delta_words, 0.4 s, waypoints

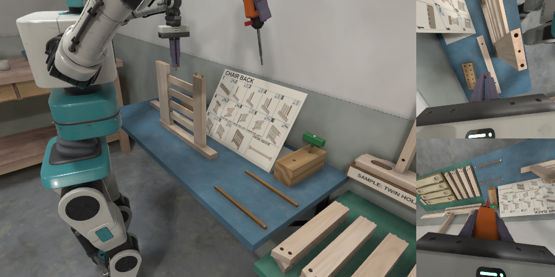R 119 44 667, 43 90 3, -25 8 96, 42. L -147 290 1223, 0 100 0, -89 0 -46, 6. Base. Camera 563, 0 49 87, 100 -1 0

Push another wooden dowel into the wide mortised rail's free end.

R left 1 up 1 close 10 L left 12 up 65 near 70 cw 1 close 6 B500500500
